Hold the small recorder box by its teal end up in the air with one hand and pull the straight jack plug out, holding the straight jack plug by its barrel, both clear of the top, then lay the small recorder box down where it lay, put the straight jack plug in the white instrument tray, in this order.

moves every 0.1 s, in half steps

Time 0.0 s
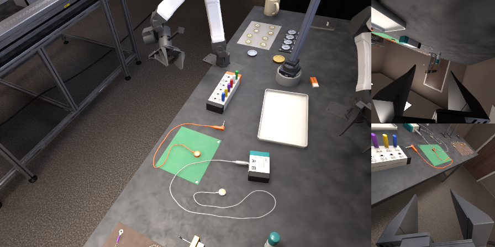C549 R481671472508550414431441459075 L620670368423542451555503416075

hold
R503496496503494506500 L493494495506492499500
R507488493506484517500 L478484487519480496500
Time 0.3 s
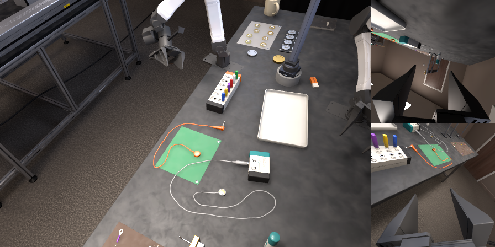C549 R481671472508550414431441459075 L620670368423542452555503416075

R514480484510470534500 L451480491537466493500
R524470473513452552500 L422468498554450487500
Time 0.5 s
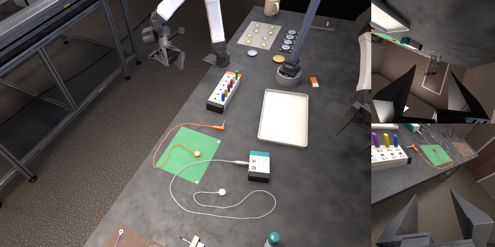C549 R482671472509550414432440458075 L618671369424545453555507417075

R531462464517436571500 L401468499563432482500
R538456459517424583500 L389476501564418476500
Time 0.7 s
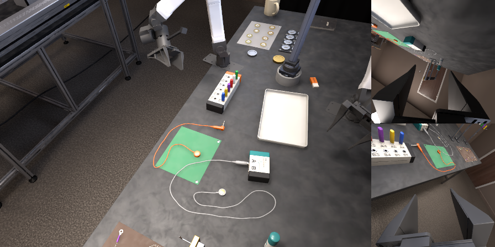C549 R483669469513554417448432448075 L607667371428555458559516421075

R538458459516416589500 L385492503558408474500
R538460459516412591460 L387508501548404470500
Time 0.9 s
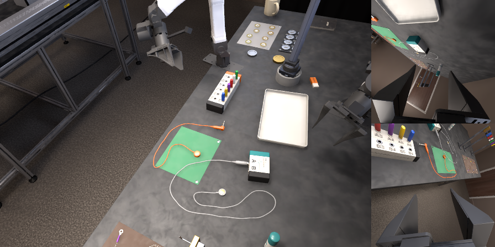C549 R485666465516558420467427440075 L597665372433562459566523428075

R533464462514412591460 L387520501532406470500
R531464462512412588463 L383524500518412472500
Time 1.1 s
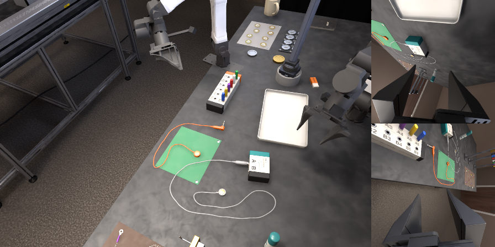C549 R488662460521565427503425434049 L583666374448574457581526447075

R529462462508414588500 L376532504505424478500
R525460461506414590500 L370538507496436485500
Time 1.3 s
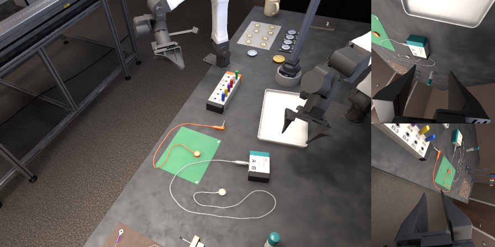C549 R490661457522569431524428435034 L575668375457578454588523458075

R523458461502414589500 L386552507492450485500
R522458459500412589500 L410568506492466483500
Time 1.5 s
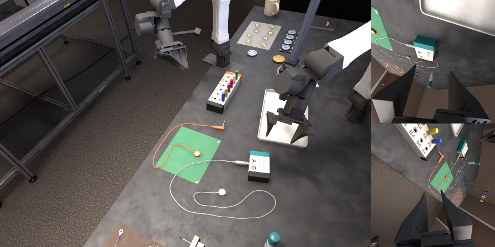C549 R493657451522574437556437446034 L562671377467579448594519470075

R524456455497414584500 L440570494494476483500
R533454452496420578500 L466560481496482487500
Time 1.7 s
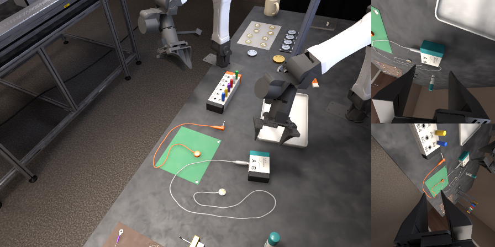C549 R496655447521577440577449461034 L555677378473580446596516475075

R531458462494436562500 L483540476497484494500
R519466480496458544500 L489518478
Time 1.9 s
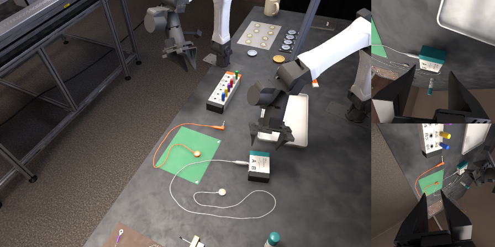C549 R499653442520579442589461477034 L554682377477581446597512478075

hold
hold
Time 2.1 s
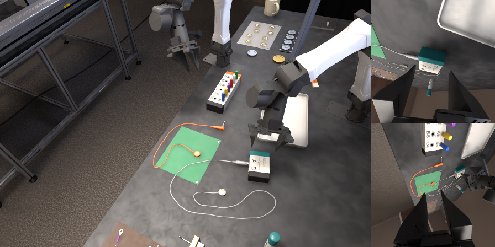C549 R501651441519580443593466484034 L554682376478581445597512479075

R493482507498492516500 L490500487
R491476491494482527500 L485506490496496497500
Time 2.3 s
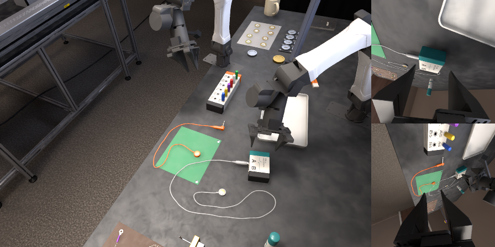C549 R500652441518580443594469485034 L554682376478581445597513480075

R492468473488468543500 L481514493497498494500
R498458451486446563500 L474520486497496496500
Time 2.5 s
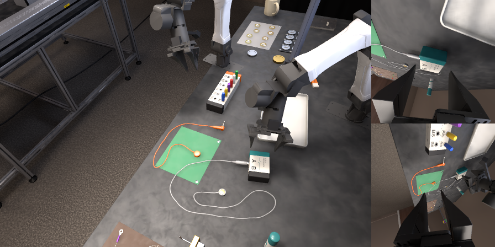C549 R500651440517581444596473489034 L552682376478580445597513479075

R507452434481428578500 L476526481
R506444424478416592500 L483536478497494496500
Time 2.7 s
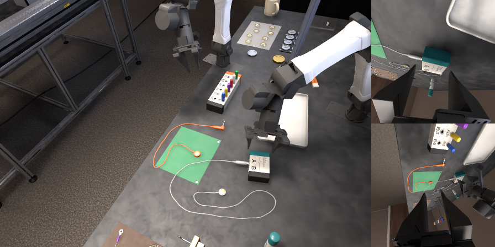C549 R502650437515582445599484504034 L551684375479581445597512480075

R506442422475412597500 L487542478497494494500
R514450429476414592500 L487548478497492494500
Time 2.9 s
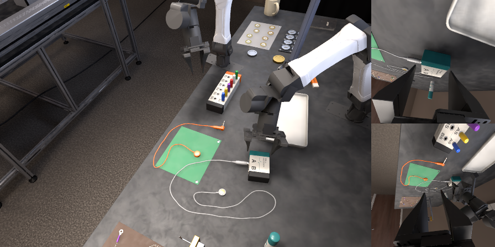C549 R505649432513582445597502526034 L551687375481581445598509480075

R518460438479422580500 L485548478497492496500
R512468455482444560500 L483536478496492497500
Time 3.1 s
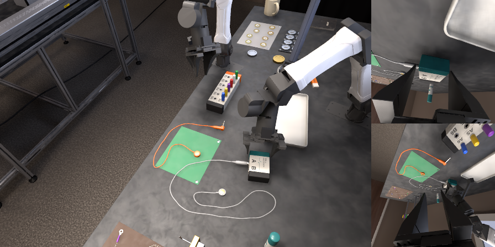C549 R508647427510582443588520544034 L551691375484582445598506480075

R502476472
R492484487490482527500 L483506479
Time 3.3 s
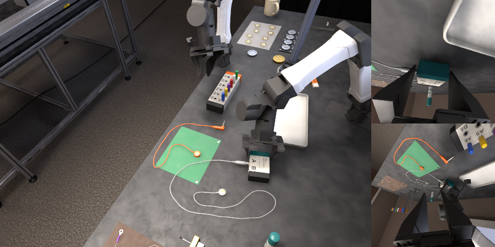C549 R509645424508581442579530553034 L551693375486583446598504481075

hold
hold
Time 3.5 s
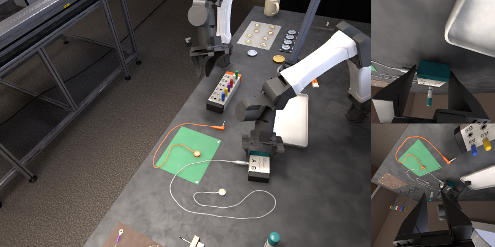C549 R509645424507581442577533554034 L551693374486583446598504481075

L484498482495494505460
L484498482495494505460
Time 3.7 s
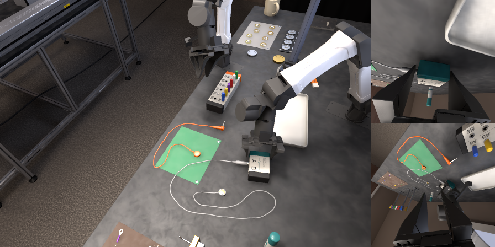C549 R508645424506581441576534555034 L551693374486583446598504481070

L484498482495494505460
L484498484495494505490
R498488498 L484494484497496506490
R499486492492488515500 L485466490499500510490
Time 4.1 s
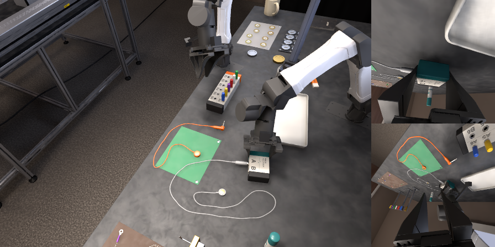C549 R508645423506581441576534555034 L551693374486583445598504481064

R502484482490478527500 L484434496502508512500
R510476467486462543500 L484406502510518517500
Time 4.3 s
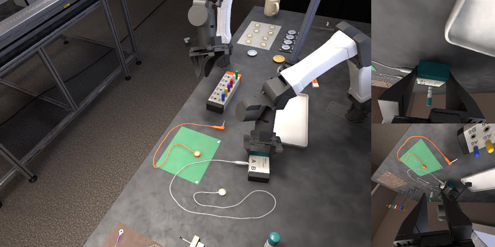C549 R508645423506581441575535556034 L551693374486583445598505481064

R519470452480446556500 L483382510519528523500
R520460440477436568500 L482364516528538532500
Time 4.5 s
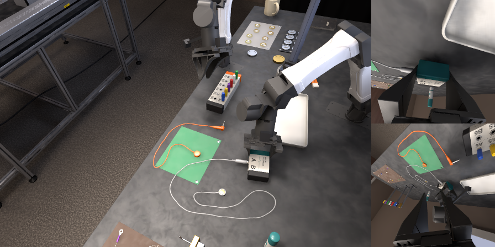C549 R510645420505580440565543563034 L551690375483585450597506477064

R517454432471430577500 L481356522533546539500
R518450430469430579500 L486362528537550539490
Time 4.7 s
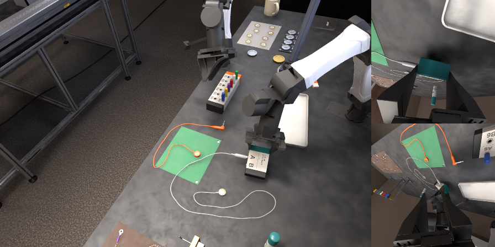C549 R512644418504579439552551568034 L551684375477586454596512473066

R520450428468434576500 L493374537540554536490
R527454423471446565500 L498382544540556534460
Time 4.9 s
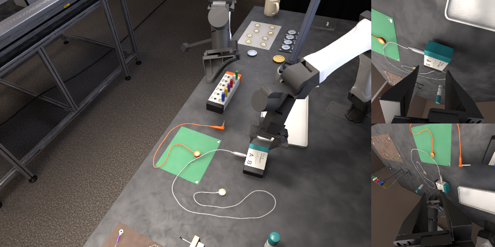C549 R515642412502575434527563573034 L550674375462586466590525464057

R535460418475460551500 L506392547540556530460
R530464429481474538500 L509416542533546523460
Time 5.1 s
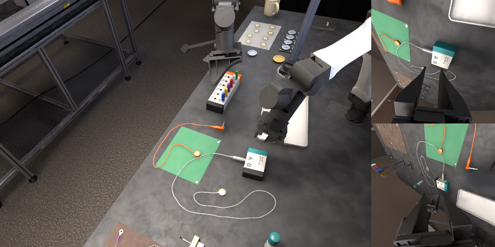C549 R517640408501572430510569571034 L549668377454586478584534457022

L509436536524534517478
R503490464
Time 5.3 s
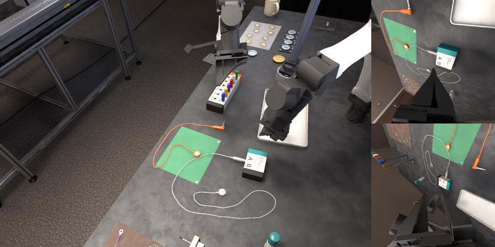C549 R520639404501570428502572570034 L549665378449585488578541453000

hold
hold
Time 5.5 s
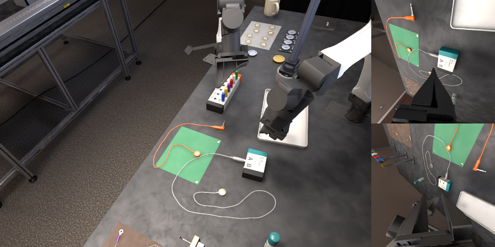C549 R520639403500570428501572570034 L550664380448585492577542452000

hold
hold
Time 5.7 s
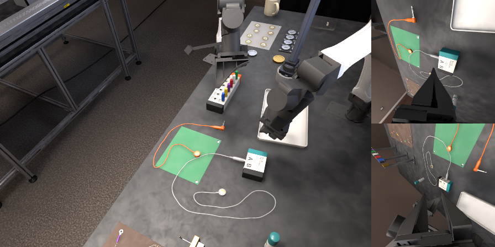C549 R520639403499570428500572570034 L550664380448585493576543451000

R500500500500500500500 L500500500500500500500
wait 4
L500498498498498500540
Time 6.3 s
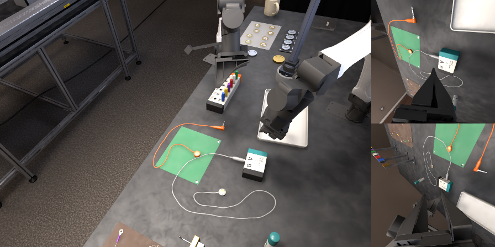C549 R520639403499570428500572570034 L550664381448585494576543451000

L499496492492492501540
L498496486482486502540
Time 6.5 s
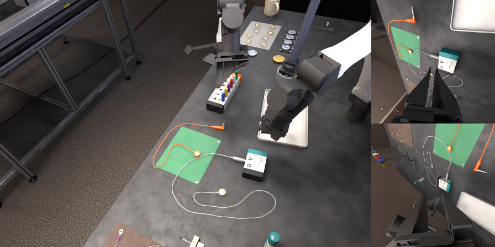C549 R520639403499570428500572570034 L550664381448585494576543451021

L499502478470476498540
L499508476460468497535
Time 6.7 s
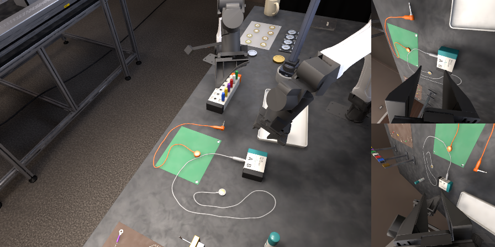C549 R520639403499570428500572570034 L550666380450586489578540452061

L498508473452462496500
L496510467448458497500
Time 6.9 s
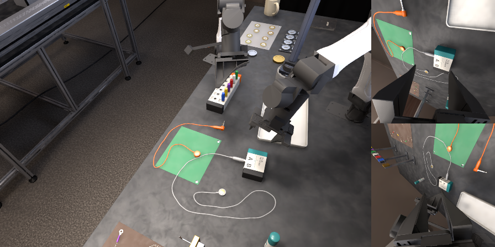C549 R520639403499570428500572570034 L550668380454586480582533453075

L497528463444456494500
L499548464447458489500
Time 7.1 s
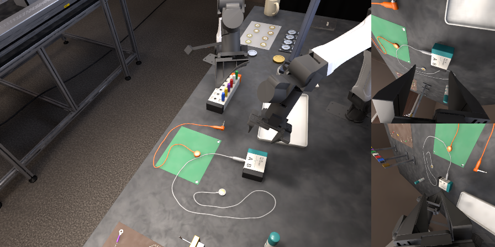C549 R520639403499570428500572570034 L550671379458585467586526456075

L500564472455466486500
L495570479468476486500
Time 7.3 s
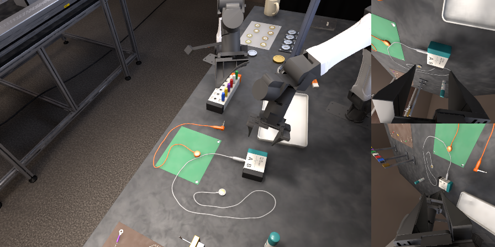C549 R520639403499570428500572570034 L550674379464582456590518460075

L487568474479480489500
L488558470
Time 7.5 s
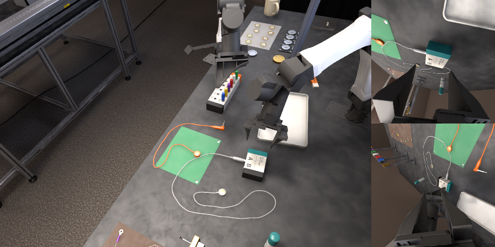C549 R520639403499570428500572570034 L549678378468580450592513463075

L490536472
hold
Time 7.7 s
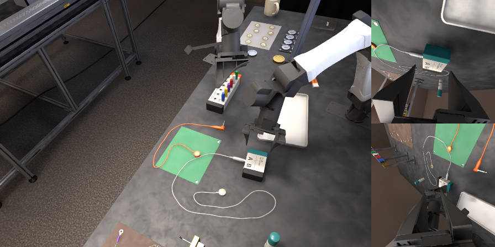C549 R520639403499570428500572570034 L549681377471581448593511464075

hold
L488506486496494503500
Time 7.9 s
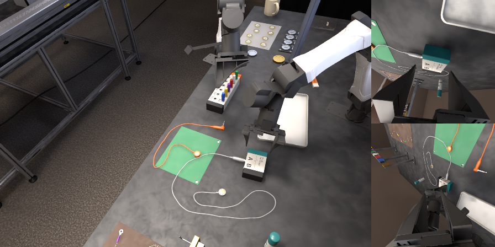C549 R520639403499570428500572570034 L549682376472580447593510465075

hold
L489508488
L498524498498496498500
L505542505499496494500
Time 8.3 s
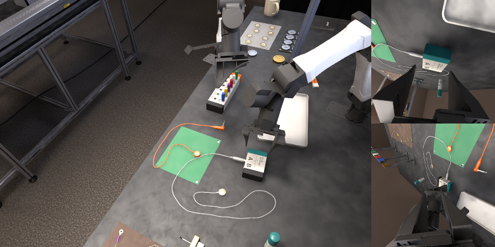C549 R520639403499570428500572570034 L549682376471580447593510465075

L510552501499494492500
L513562492499492490500
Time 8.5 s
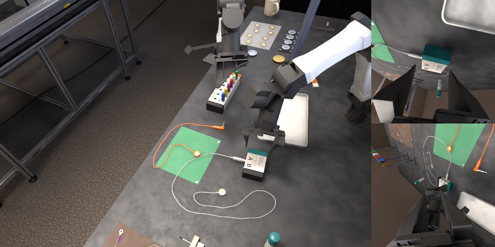C549 R520639403499570428500572570034 L549683376472580447593510465075

L512568487500492488500
L506568485499494490500
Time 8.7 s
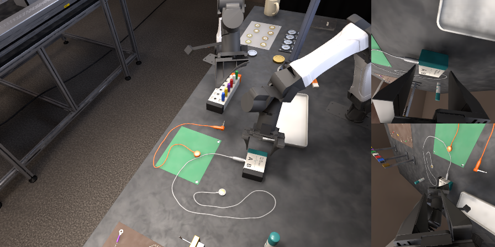C549 R520639403499570428500572570034 L550687376475581448594507467075

L504568486499494490500
L506568487499494490500
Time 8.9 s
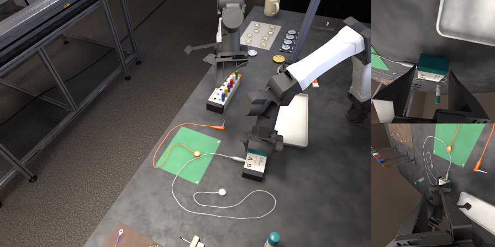C549 R520639403499570428500572570034 L550691376477582448594506467075

L508558487
hold
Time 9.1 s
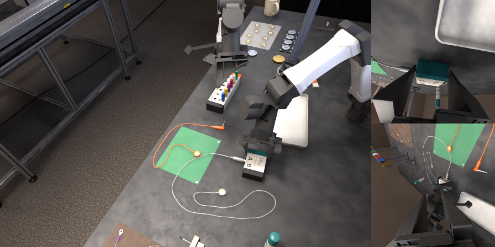C549 R520639403499570428500572570034 L550693375478583448594504467075

hold
hold
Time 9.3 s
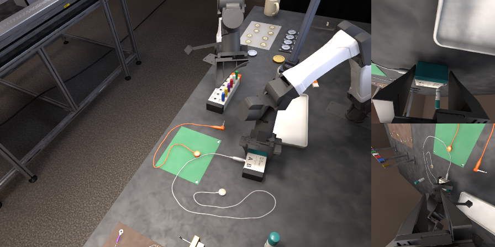C549 R520639403499570428500572570034 L550694375479583448594504467075

L506520487498494498460
L508522489498494498460
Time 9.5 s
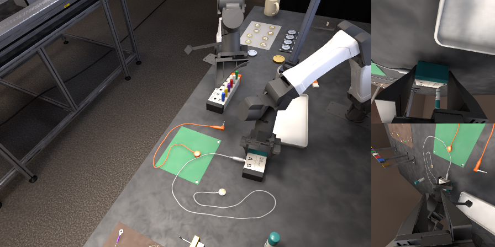C549 R520639403499570428500572570034 L550694375478583448594504467065

L508522489499494496460
L508522489499494496490
L508514489498496498490
R503498494500500502500 L499478492500500502490
R508496487499500504500 L492440497503506508500
R513490480497502506500 L489412505512514514500
